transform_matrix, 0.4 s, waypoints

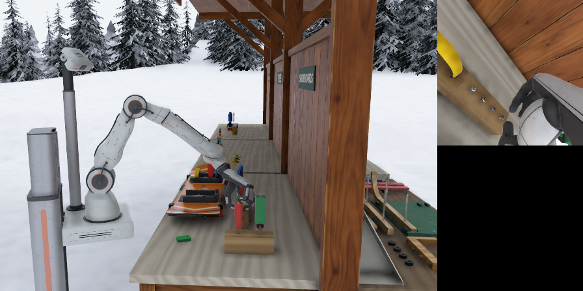R 660 -162 77, -14 -28 -95, 93 -37 -2, 10, tips 24 44 155, 25 89 157, 9 62 105, -14 57 94, -30 55 85. Base. Camera 45 -1780 677, 30 94 -17, 95 -30 0
matrix: 0.348 0.927 -0.136 0.660 0.885 -0.373 -0.279 -0.162 -0.310 -0.023 -0.950 0.077; gripper: 0.010; thumb: 0.024 0.044 0.155; index: 0.025 0.089 0.157; middle: 0.009 0.062 0.105; ring: -0.014 0.057 0.094; little: -0.030 0.055 0.085
base: 0.000 0.000 0.000

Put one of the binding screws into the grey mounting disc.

matrix: 0.345 0.932 -0.116 0.662 0.886 -0.364 -0.289 -0.168 -0.311 -0.003 -0.950 0.072; thumb: 0.024 0.045 0.155; little: -0.030 0.055 0.084
